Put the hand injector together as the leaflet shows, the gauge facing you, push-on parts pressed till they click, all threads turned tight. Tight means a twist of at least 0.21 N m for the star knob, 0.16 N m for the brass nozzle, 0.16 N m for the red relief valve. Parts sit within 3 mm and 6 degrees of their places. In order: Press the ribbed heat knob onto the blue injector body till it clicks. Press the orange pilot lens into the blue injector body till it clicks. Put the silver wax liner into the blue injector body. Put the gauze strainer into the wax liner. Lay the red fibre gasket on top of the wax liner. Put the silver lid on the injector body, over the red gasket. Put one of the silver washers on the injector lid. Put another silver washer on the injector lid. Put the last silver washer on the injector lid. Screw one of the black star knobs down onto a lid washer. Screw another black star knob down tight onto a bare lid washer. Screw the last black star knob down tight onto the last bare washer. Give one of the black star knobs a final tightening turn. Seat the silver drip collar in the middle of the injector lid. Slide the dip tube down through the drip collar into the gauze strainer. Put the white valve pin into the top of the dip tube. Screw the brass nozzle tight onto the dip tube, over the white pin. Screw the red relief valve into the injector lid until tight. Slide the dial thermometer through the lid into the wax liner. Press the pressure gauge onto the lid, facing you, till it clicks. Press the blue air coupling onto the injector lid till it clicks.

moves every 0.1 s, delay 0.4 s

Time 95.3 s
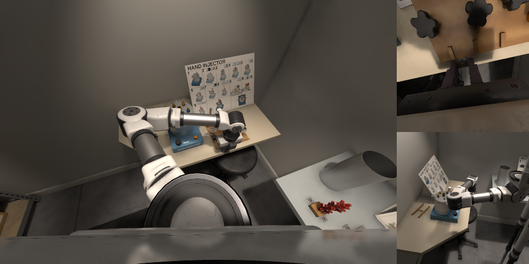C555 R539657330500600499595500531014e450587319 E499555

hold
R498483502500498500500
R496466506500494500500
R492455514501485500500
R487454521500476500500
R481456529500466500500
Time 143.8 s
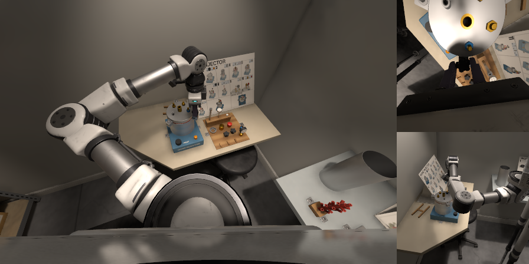C555 R499612354500600500526500596030e430566299 E499555

R503500500500557499500e502491500
R503500500500557499500
R502500500500556499500
R502500499500548500500
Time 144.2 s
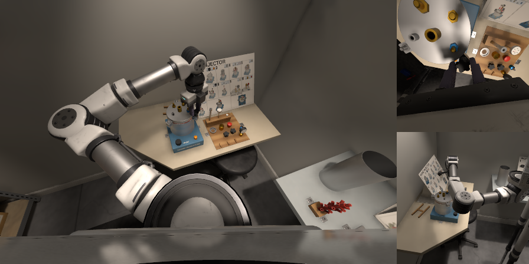C555 R500612355500600500587500550030e430568299 E499555

R502500499500528500500
hold
hold
R500500500
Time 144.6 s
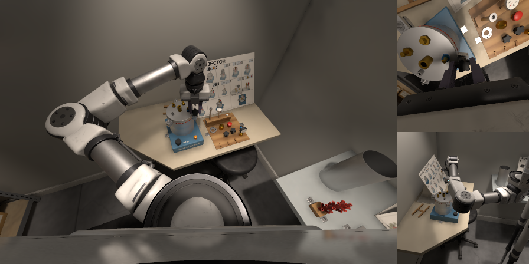C555 R500612355500600500599500484030e430566299 E499555

hold
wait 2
R500500500500500500512
hold
hold
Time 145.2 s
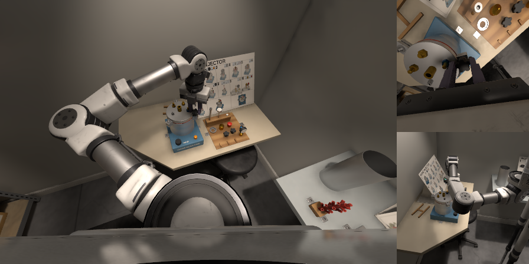C555 R500612355500600500595500469030e430567299 E499555

hold
hold
R501491499500499500500
R503478499499498500500e503475499
R507473499499491500500e506466500
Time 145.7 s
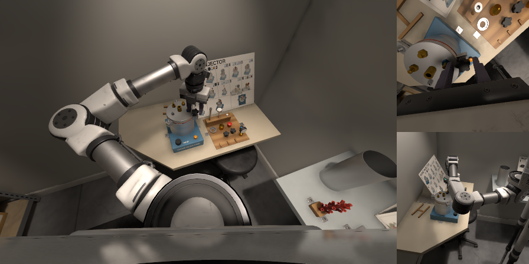C555 R500612355500600500595500469042e430567299 E499555

R512478499500480500500e508470502
R520490498500467499500e510480506
R526500498500455500500
R531509497500447500500
R533516497500442500500e516495518
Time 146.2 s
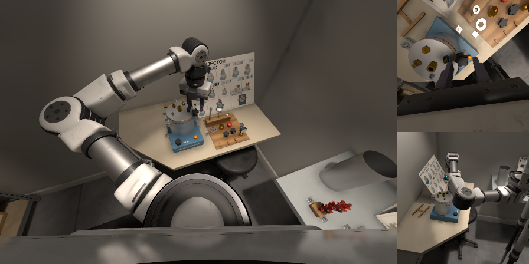C555 R502603354500600500598500482042e432557299 E499555

R533520497500441500500e517498519
R533523497500441500500
R533526497501441500500
R533528497501441500500
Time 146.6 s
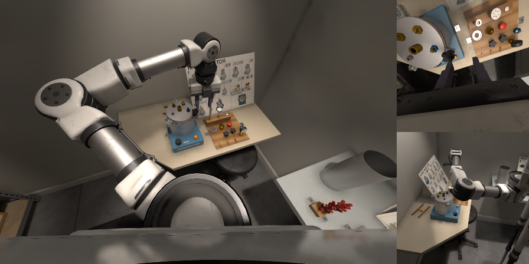C555 R514605353500600500587500549042e438551305 E499555

R533533497501441500500
R533539498500442499500
R530544498500448499500
R524548498500458500500
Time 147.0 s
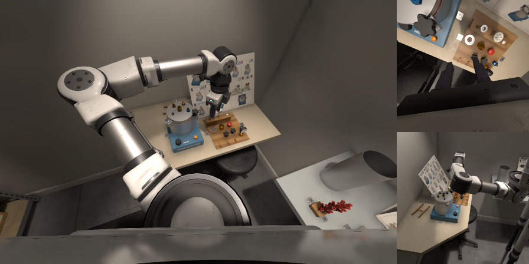C555 R527616352500600500523500597042e447548313 E499555

R516545498501471500500
R508537499501484499500
R503523499500493499500
R501510500500498500500
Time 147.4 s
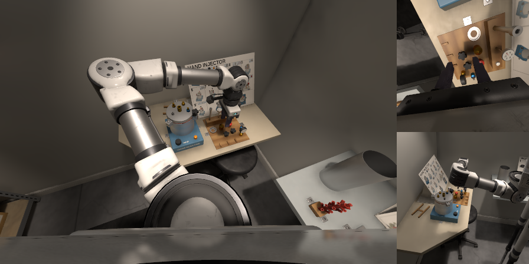C555 R539633352500600500454500589042e458551322 E499555

hold
hold
R499501500
R500509500
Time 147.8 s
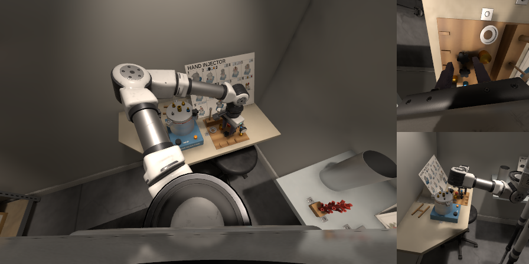C555 R542644351500600500441500580042e460556325 E499555

R501518501500501500500
R501521501
R501518500
R500510500
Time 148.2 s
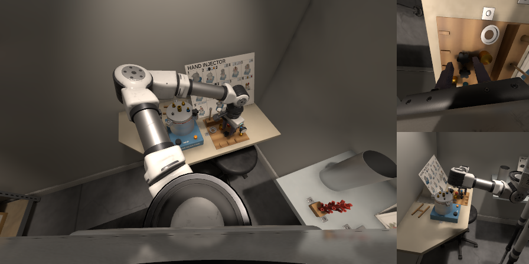C555 R541645351500600500441500581042e461557325 E499555

R500504500
hold
hold
hold
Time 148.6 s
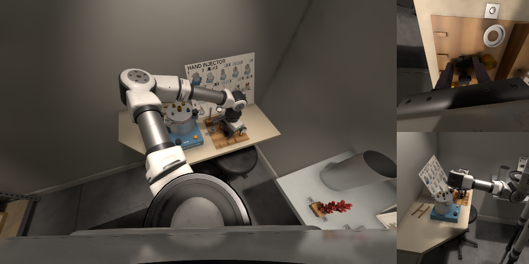C555 R542652352500600500442500581042e462560326 E499555

R500499500500500500460
R500500500500500500460
R500500500500500500460
R500500500500500500466
hold
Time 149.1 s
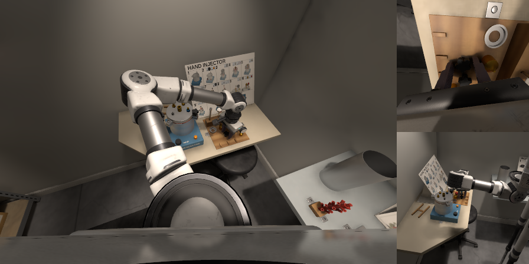C555 R542652352500600500442500581042e462560326 E499555

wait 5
R499484499500498500500
R496468498500496500500
R490455494500489500500
R483454490500480500500
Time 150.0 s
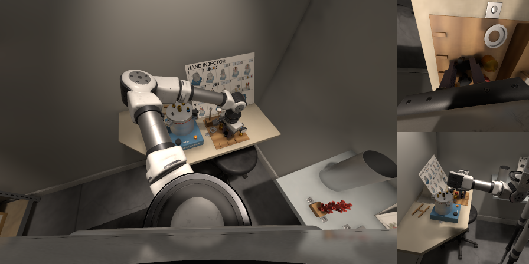C555 R542652351500600500441500581029e462560326 E499555

R475455487500470500500e472478474
R468459485499463500500e464489470
R462464484499457500500e461498467
R458467485500452500500e462497463
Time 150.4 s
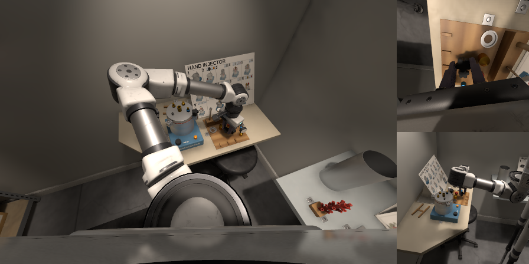C555 R538637349500600501430500571029e457551321 E499555

R455470486500448501500e464494459
R453472488500446501500e466497458
R452474491499445500500e470494455
R451474495500445500500e472501457
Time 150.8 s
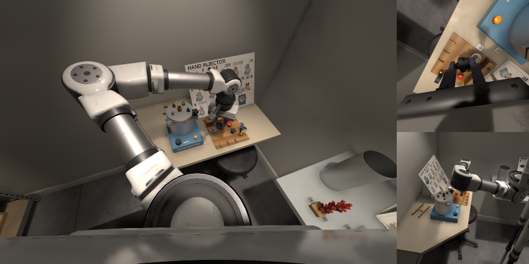C555 R522619342501600501401500512029e442547307 E499555

R450473498500445500500e477497456
R451474501500445500500e483494459
R451476505499445500500e486498465
R452480507499446500500e490497470
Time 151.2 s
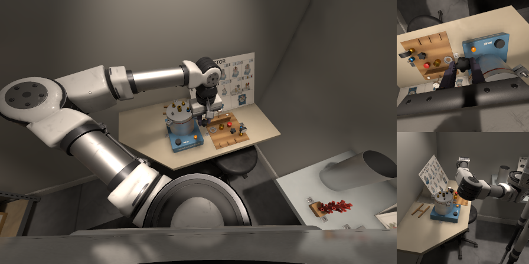C555 R502608339500600501420501440029e429546289 E499555

R455488509500451500500e494493474
R461496509500458501500e498490480
R471505509500467501500
R479514507500476501500
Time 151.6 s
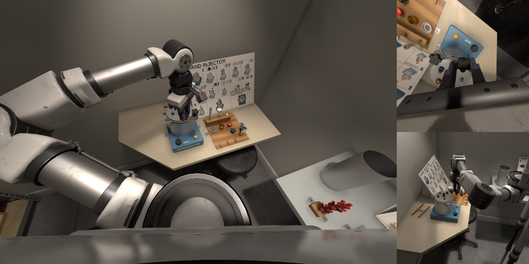C555 R485600340501600500475500403029e423545274 E499555

R487520505500485500500
R492522503500492500500
R497515501
R500506500
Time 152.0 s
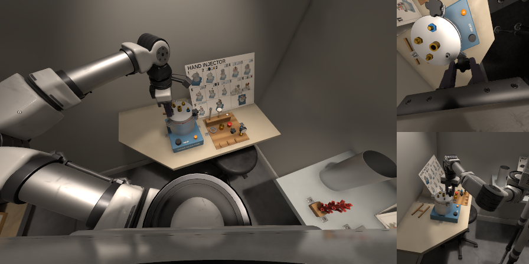C555 R471602344500600500526500404029e422542268 E499555

hold
hold
R499501501
R499503501
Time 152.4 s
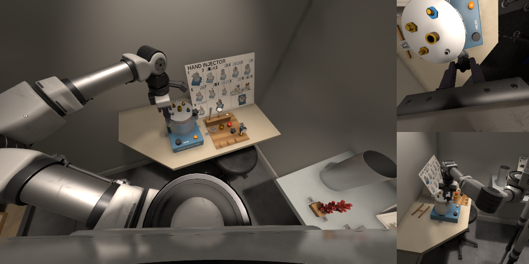C555 R470607344500600500531500405029e422544268 E499555

R499505501
R499506500
R500506500
R500506500
R500506500
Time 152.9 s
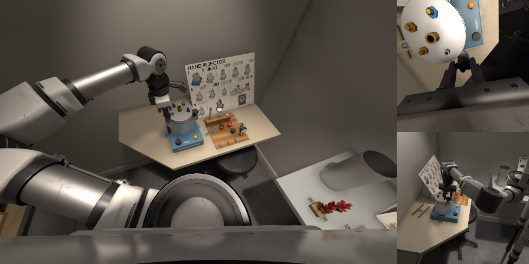C555 R469608344500600500530500405029e421545268 E499555

R500506500
R501504501
R500500501
hold
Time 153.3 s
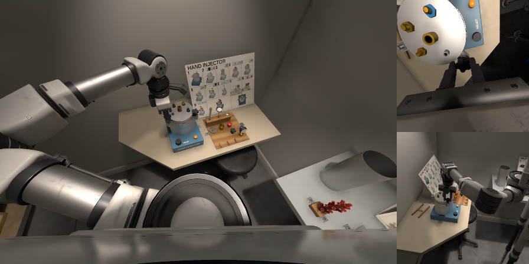C555 R469611344500600500530500405030e421546269 E499555

hold
hold
hold
hold
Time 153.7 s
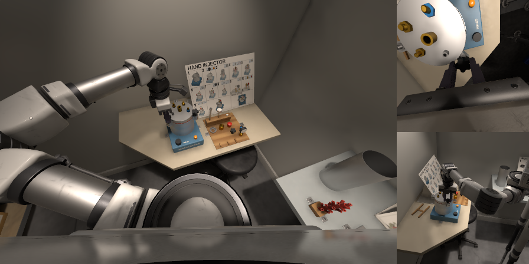C555 R469611344500600499530500405029e421546268 E499555

R501501501501522499500
R501501501501546499500
R501501501500559499500
R501501500500560500500
R501501500500560499500
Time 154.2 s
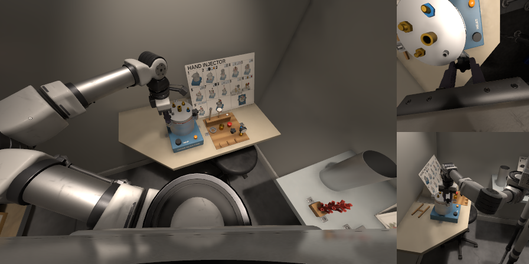C555 R469611344500600500512500401029e421546269 E499555

R501501500500560499500e496520503
R501501500500559500500
R500501499500557500500
R500501499499544500500
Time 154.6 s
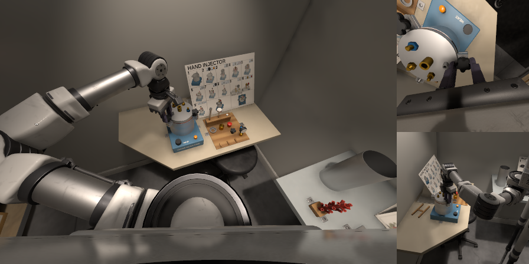C555 R469611344500600500443500418029e419553269 E499555

R500501499499530500500
R500501499500522500500
R499501499500520500500
R499501499499519500500
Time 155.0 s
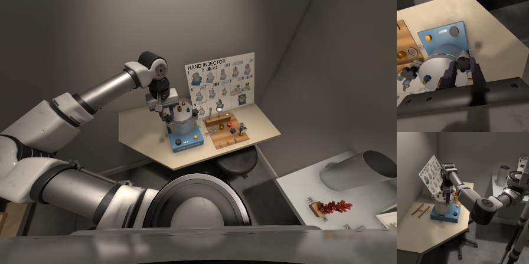C555 R470611344500600500402500479029e418559271 E499555

R499501499499522500500
R499501499499535500500
R499501499499546500500e499513503
R499501499499542500500
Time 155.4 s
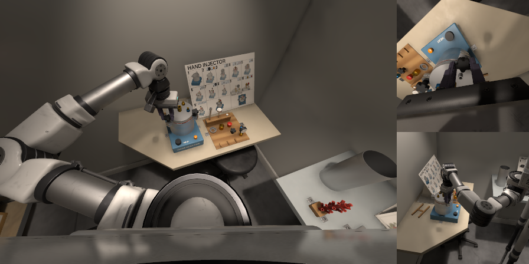C555 R470611344500600500401500512029e418561271 E499555

R498501499499530500500
R498501500499521500500
R498501500499519500500
R498501500499519500500
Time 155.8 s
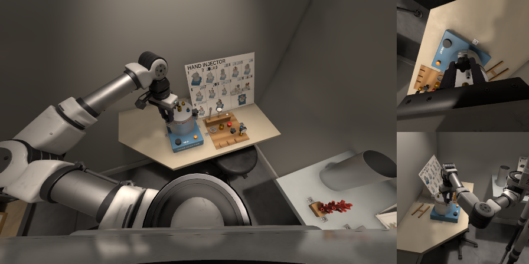C555 R470611344500600500421500562029e417565272 E499555

R498501500499522500500e500493498
R498501500499535500500e501488498
R498501500499549500500
R497501500499557500500
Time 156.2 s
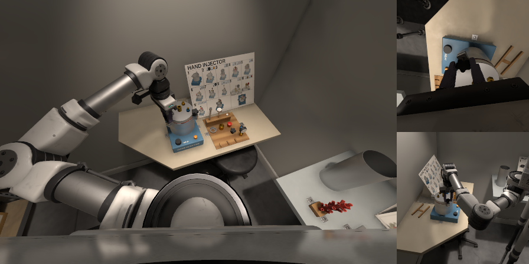C555 R470611344500600500442500581029e417566272 E499555

R497501500499559500500e500500500
R497501501499559501500e501492500
R497501501499559501500
R497501501499559501500
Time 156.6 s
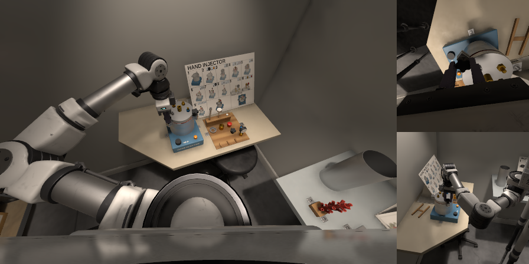C555 R470611344500600500506500600029e417565271 E499555

R498501502499559501500
R498501502499559501500e501494501
R498501502500559501500e501490499
R498501502500559501500
